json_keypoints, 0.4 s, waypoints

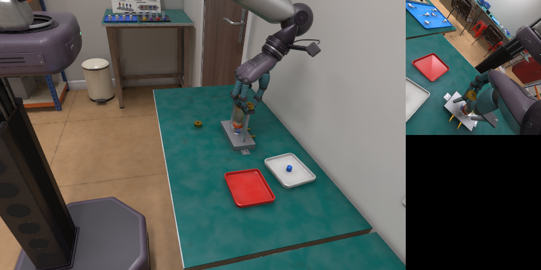R 587 -117 148, 1 1 -100, -98 -20 -1, 18, tips 14 29 124, 25 62 125, 6 62 124, -10 42 56, -22 42 51. Base. Camera 306 -677 485, 21 78 -59, 97 -23 5
{"arm": {"points": [585.5, -117.7, 268.2, 605.4, -112.6, 148.4, 568.2, -120.4, 147.9], "thumb": [14.2, 29.2, 124.2], "index": [24.5, 62.1, 125.4], "middle": [5.7, 62.3, 123.8], "ring": [-10.3, 41.9, 56.2], "little": [-22.0, 42.1, 50.8]}, "base": [0.0, 0.0, 0.000]}

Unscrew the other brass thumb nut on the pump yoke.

{"arm": {"points": [586.8, -116.0, 268.4, 590.1, -104.5, 148.4, 583.9, -126.8, 148.3], "thumb": [16.9, 52.8, 116.5], "index": [21.9, 50.2, 121.2], "middle": [5.6, 55.9, 122.2], "ring": [-10.3, 42.9, 55.2], "little": [-21.6, 42.1, 50.6]}, "base": [-0.1, 0.1, 0.000]}
